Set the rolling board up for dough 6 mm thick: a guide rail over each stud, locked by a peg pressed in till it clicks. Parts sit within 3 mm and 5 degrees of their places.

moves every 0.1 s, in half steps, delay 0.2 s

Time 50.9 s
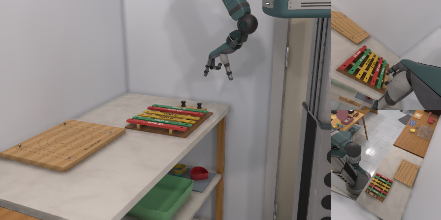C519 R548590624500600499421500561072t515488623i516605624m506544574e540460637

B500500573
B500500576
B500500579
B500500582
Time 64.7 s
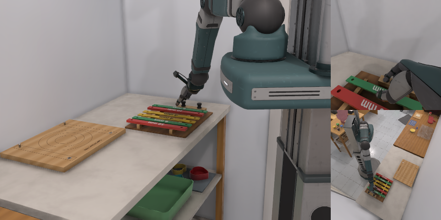C519 R511631666447580527543498590017t515524624i515569626m506544574e540516578

R501524498500500500500
R500516500
hold
hold
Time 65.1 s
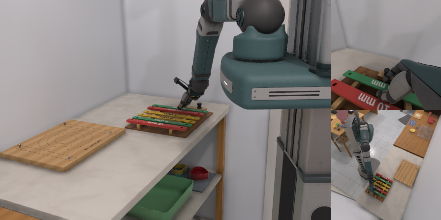C519 R512637666447580527543498590017t515524624i515569626m506544574e540523578

Rt500506500i500494500
hold
Ri500494500
Rt500501500i500498500
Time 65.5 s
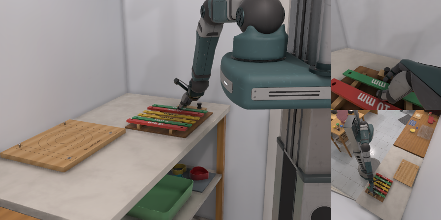C519 R512637666447580527543498590013t515527625i515567626m506544574e540523578

Rt500504499i500494499m500500499
Rt501508498i501491497m500500497
R500502500t501510497i501490497
Rt501511497i502489497m500500497
Rm500500497
Rm500500497
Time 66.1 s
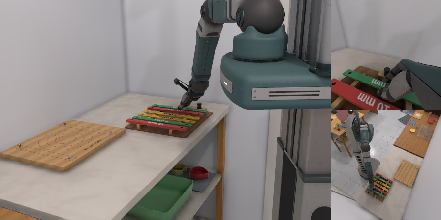C519 R512637666447580527543498590009t515529624i515563625m506544572e540524578

Rm500500497
R501498498
R498486499m500500497
R495472496
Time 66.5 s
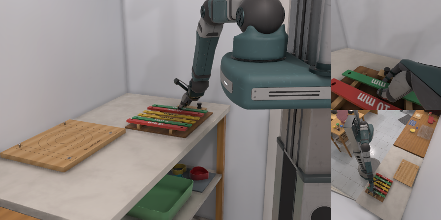C519 R512637666447580527543498590009t515529624i516563626m506544568e540524578

R483456489500496500500
R466446479500494500500m500500497
R441448462500490500500
R419460444500484500500
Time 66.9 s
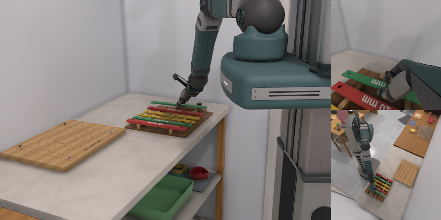C519 R509631664447580526542498591009t515529624i516563626m506544566e539518578

R404472435500482500500m500501499
R398480433500480500500
R396486432500480500500
R395490430500478500500
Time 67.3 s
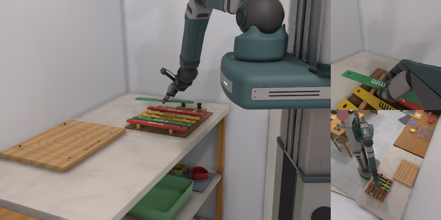C519 R493623652444580520531498595010t515529624i516563626m507545563e531507574

R393494429500478500500
R392496431499478502500
R395498430499480502500
R396500429500478500500
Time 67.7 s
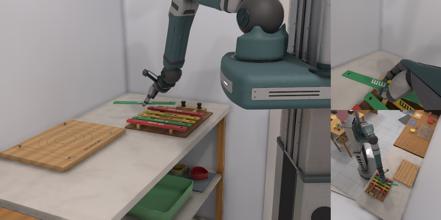C519 R468621635441580510514498599010t515529624i516563626m507545563e517502567

R395500430500478500500
R393500429500478500500
R396500429499480502500
R396502429499480502500
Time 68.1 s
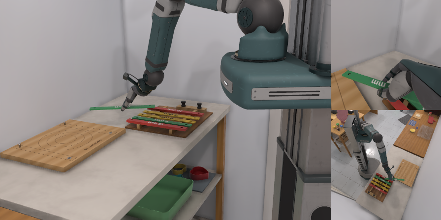C519 R449621622441581502500498600010t515529624i516563626m507545563e509502562

R395504430500478500500
R395502430500478500500
R396504429500480500500
R397506430499480502500
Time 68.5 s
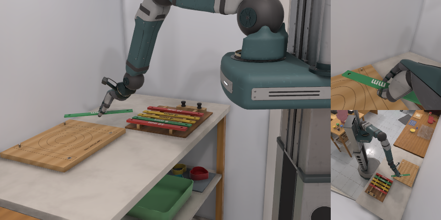C519 R428621607441581493485498599010t515529624i516563626m507545563e499505554

R399508431500482500500
R402510434500482500500
R413514439500484500500
R425516449499488502500
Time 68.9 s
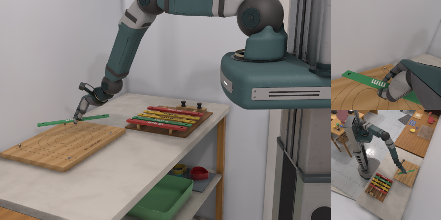C519 R406623592443581484471498596010t515529624i516563626m507545563e490511545

R442522460500490503500
R459526471502492501500
R476526482
R489520494
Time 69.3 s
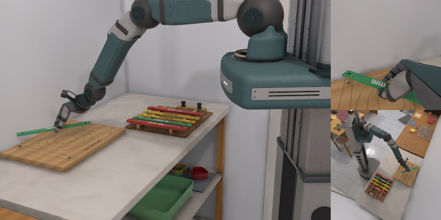C519 R392627582444581479463498593010t515529624i516563626m507545563e485520538

R497512498
hold
hold
hold
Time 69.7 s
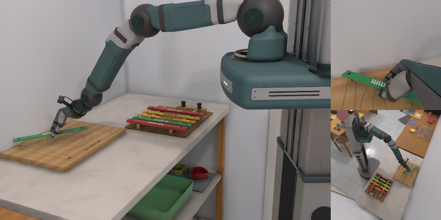C519 R390631581445580479462498592010t515529624i516563626m507545563e484526537

R500504503
R499510504
R499514504
R498514503
R499514502
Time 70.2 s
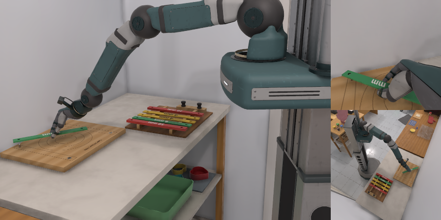C519 R390632581445580479462498592010t515529624i516563626m507545563e484528537

R500514500
R502512501
R502510501
R500506500
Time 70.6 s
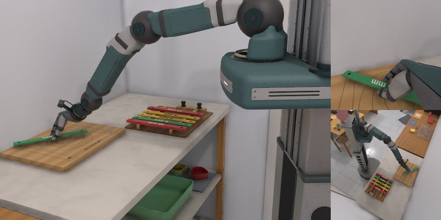C519 R389635581445581479462498592010t515529624i516563626m507545563e485532537

hold
hold
hold
R504500495496504499500t501505499i501495499
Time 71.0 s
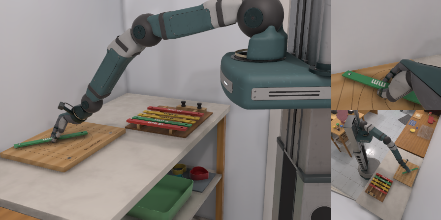C519 R389637581445580479462498592010t515529624i516563626m507545563e485533537

R506500489490506497500t500499500i500499500
R512498481484508495500t500498500i500502500
R518496474479512494500t500496500i500504500
R527496465478512493500t500495500i500506500m500500502
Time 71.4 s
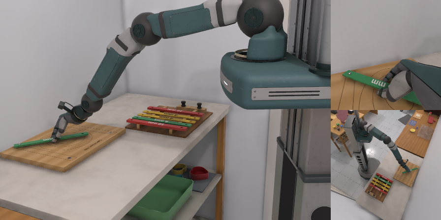C519 R390637580445580477464502593011t515529624i516564626m507545563e485532537

R532494459479512491500t500497500m500499507
R531496453487506495500t500499500i499502499m500498508
R528498448495498496500m500499507
R522500446498494499500m500500505
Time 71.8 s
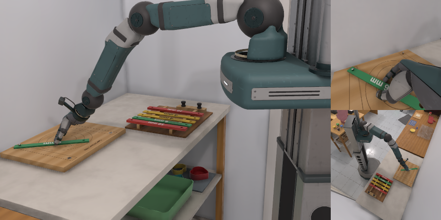C519 R395636573446579470472517594018t515524624i516570626m507545565e483523536

R516500444500492500500m500500502
R512502446500492500500i500499500m500500502
R507500449500492500500
R502500456500494500500
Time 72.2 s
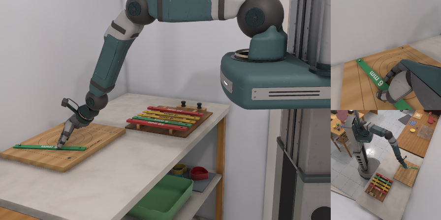C519 R401636562448579467470520593017t515524624i515570625m507543573e482516532

R500500464500494500500
R500500474
R500500484
R499500492
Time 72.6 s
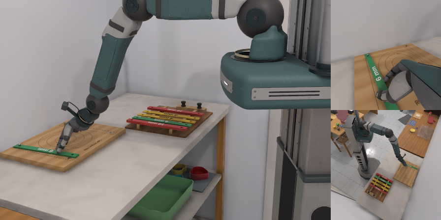C519 R402636553450579464466520592017t515524624i515570625m507543574e480514529

hold
hold
hold
R502486501
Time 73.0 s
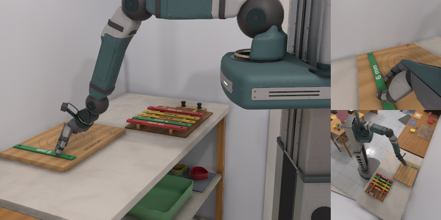C519 R402636551450578464465520591017t515524624i515570625m507543574e480513528

R505468504
R520452516500504500500
R539442531500508500500
R565450550502512501500
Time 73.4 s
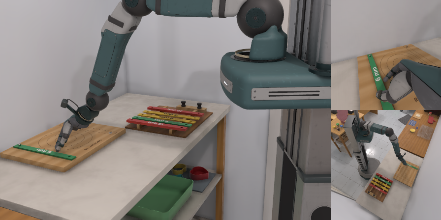C519 R403631552450579464465520592017t515524624i515569625m507543574e480510528

R584464565503516502500
R593478573503518505500
R596486575505520507500
R599494575505520507500
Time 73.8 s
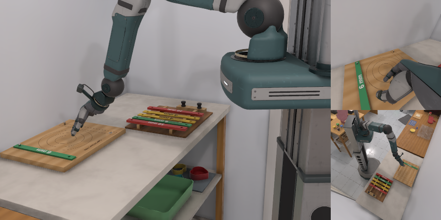C519 R417622563445578470474518595017t515524624i515569625m507543574e486498534

R601498576508522506500
R601500576508522506500
R599502578509522507500
R599502578509522507500
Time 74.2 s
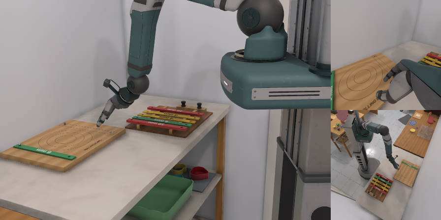C519 R438620580437576483488512599017t515524624i515569625m507543574e494494544

R599504575511522506500
R601506576509524505500
R599508578509524505500
R599508578509524505500
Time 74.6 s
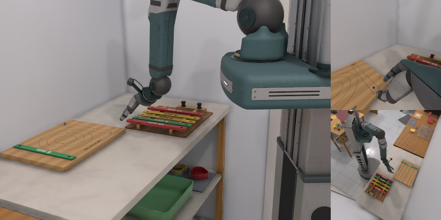C519 R458621596432574499504505600017t515524624i515569625m507543574e503496555

R599510575509524502500
R593512573506522502500
R585516566504520501500
R571522553503516500500
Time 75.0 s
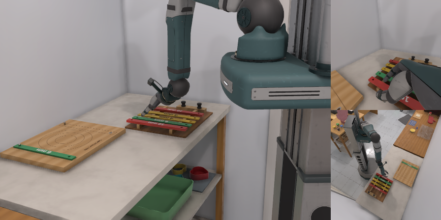C519 R478622613432571515521500598017t515524624i515569625m507543574e515499565

R555526540503514500500
R534526524
R517524511500504500500
R506514505
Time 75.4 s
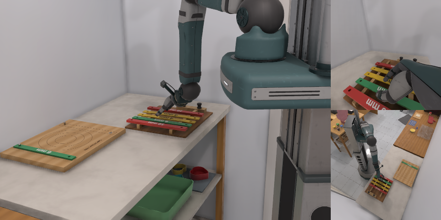C519 R491627623433571524532498595017t515524624i515569625m507543574e523505571

hold
hold
hold
R502508501
R502518501
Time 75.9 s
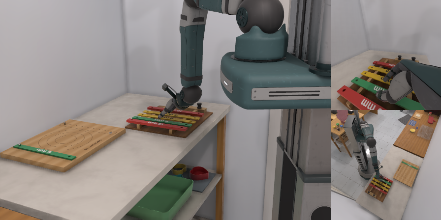C519 R492630624434571525533498594017t515524624i515569625m507543574e525508572

R500528500
R501532498
R501526498
R500518500
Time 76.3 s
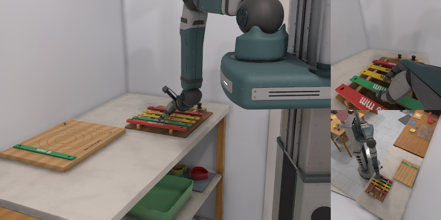C519 R492633625434571525533498594017t515524624i515569625m507543574e524512572

R500508500
hold
hold
Rt500505500i500496500
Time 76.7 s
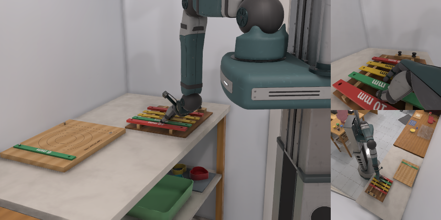C519 R492637624434571525533498594017t515524624i515569625m507543574e524516573

hold
Rt500505500i500496500
Rt500505500i500495500
Rt500499500i500498500
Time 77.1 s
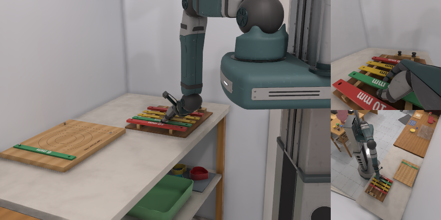C519 R492637624434571525533498594011t515529625i515566625m507543574e524516573

Rt500503499i500497499
Rt500507498i501493498m500500497
Rt500510497i501492497
Rt501510498m500500497
Ri501492498m500500497
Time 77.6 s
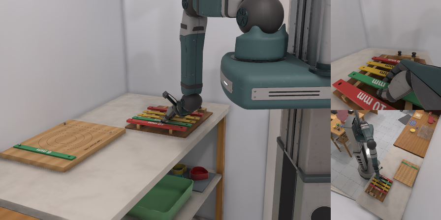C519 R492637624434571525533498594010t515529624i515565625m507543573e524516573

Rm500500497
Rm500500497
hold
R500498500m500500497
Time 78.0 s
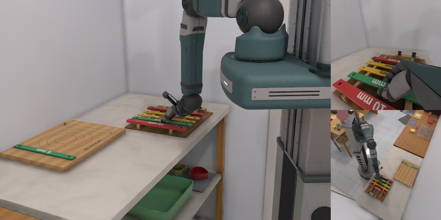C519 R492637624434571525533498594009t515530624i515565625m507543569e524516573

R499486502
R497470500
R484450500500496500500m500500497
R464436500500494500500
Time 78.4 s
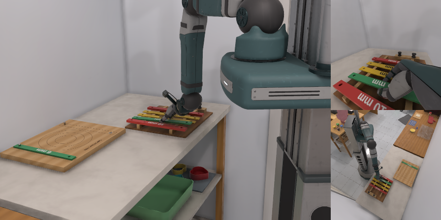C519 R492635624434571525533498594009t515530624i515565625m507543566e524515573

R429440503500488500500
R398454501500482500500m500501499
R378472501500480500500
R370484500500480500500
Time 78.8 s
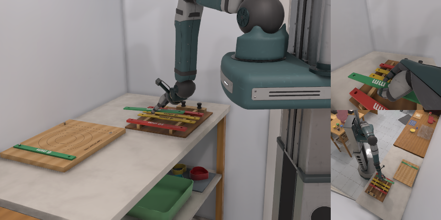C519 R482624625432571520527498596009t515530624i515565625m507544563e521504570

R369494499500480500500
R368498501500480500500
R370504500500482500500
R375510501500484500500
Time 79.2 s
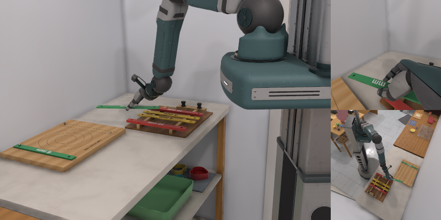C519 R454621624430571510512498599009t515530624i515565625m507544563e511504564

R388514501500486500500
R403520500502488501500
R427528499502492501500
R450534499500494500500
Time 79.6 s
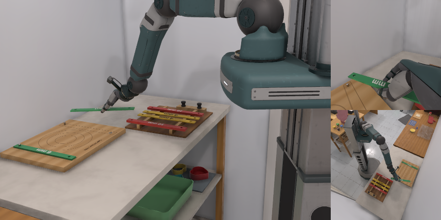C519 R429623624430571502501498600009t515530624i515565625m507544563e502514558

R473532502
R490526500
R498514499
R500504500
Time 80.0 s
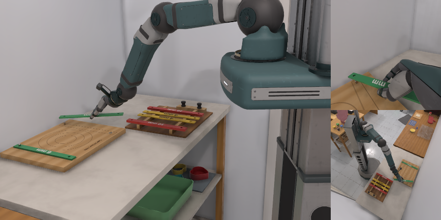C519 R419630624430571499497498600009t515530624i515565625m507544563e499526556

hold
hold
R502504501
R500508500
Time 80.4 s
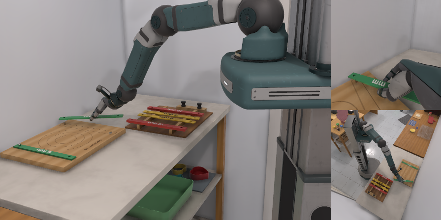C519 R419631624430571499497498600009t515530624i515565625m507544563e499528555

R501512498
R500512500
R500512500
R500514500
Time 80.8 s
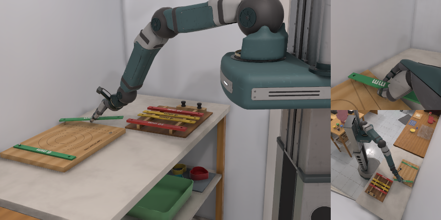C519 R419633624430571499497498600009t515530624i515565625m507544563e499530555

R500514500
R500512500
R501510498
R501508498
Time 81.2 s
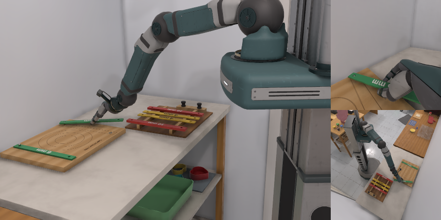C519 R419636624430571499497498600009t515530624i515565625m507544563e499533555

hold
hold
R501500496494502501500t500506498i501493498
R502500491489506501500t500502500i500498500
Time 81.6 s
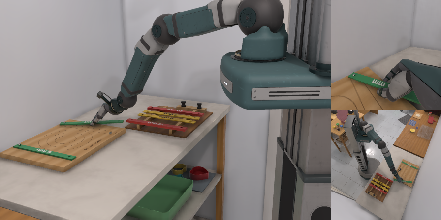C519 R419637624430571499497498600009t515531624i515565625m507544563e499535555

R506498482483508502500t500499500i500501500
R513496474479510501500t500497500i500503500
R521494466477512500500t500496500i500504500
R528494461477512500500
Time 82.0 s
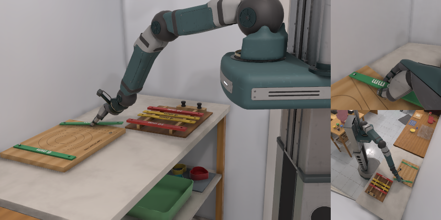C519 R420637621429570496501507600011t516529625i515567625m507544563e499532555

R524496460486506499500t500498500i500502500
R516500460
R511502463500498500500
R506500469500498500500
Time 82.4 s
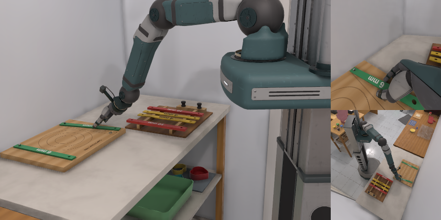C519 R425636613428569492508520598016t515526625i515570625m507544563e498523555

R504500478500498500500
R501500486
hold
hold
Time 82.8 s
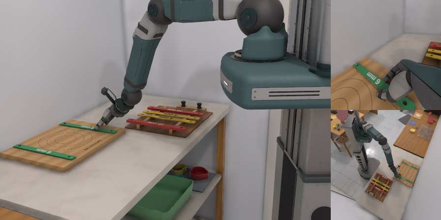C519 R427636607428569491506520598016t515526624i515570625m507544563e497519554

hold
R500486500
R504470501t500497500i500501500m500499504
R520452510500504500500m500499507
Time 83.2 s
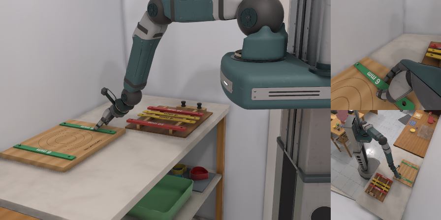C519 R427636607428569490506520598016t515526624i515570625m507544563e496519553

R540444521500506500500t500497500m500498507
R566450536500512500500m499500506
R589462549502516501500m499501505
R601476553505518504500
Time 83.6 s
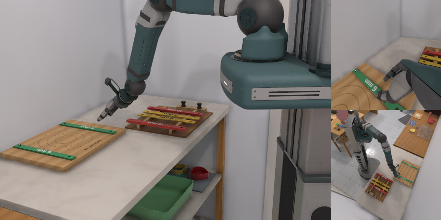C519 R433625610428569493509519598019t515523624i515571625m507543570e498510555

R604484556508520503500m500500502
R605490557508520503500m500500501
R607494555508520503500m500500501
R607496555509520505500
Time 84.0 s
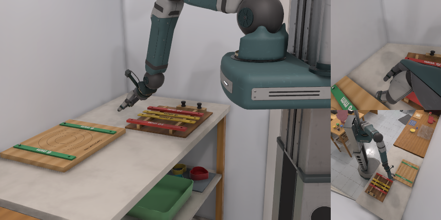C519 R454620622426567506522516596020t515523624i515571625m506543574e508502561

R607498558510520503500
R607500558510520503500
R608500557510520503500
R608502557510520503500
